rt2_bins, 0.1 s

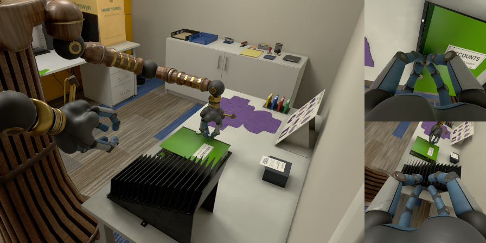R 534 -142 469, 14 78 -61, 86 -40 -31, 28, tips 0 -23 178, 24 1 179, 0 24 179, -23 0 179. L 698 528 92, 0 0 -100, 74 -68 0, 20, tips 0 20 178, 20 0 178, 0 -20 178, -19 1 178. Base. Camera 922 -642 896, -27 81 -53, 94 35 6

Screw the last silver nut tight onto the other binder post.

0 128 128 128 128 128 128 219 128 128 128 128 128 128 128 128 128 128 128 128 129 128 126 128 128 128 248 128 128 128 128 128 128 128 128 128 128 128 128 128 128 128
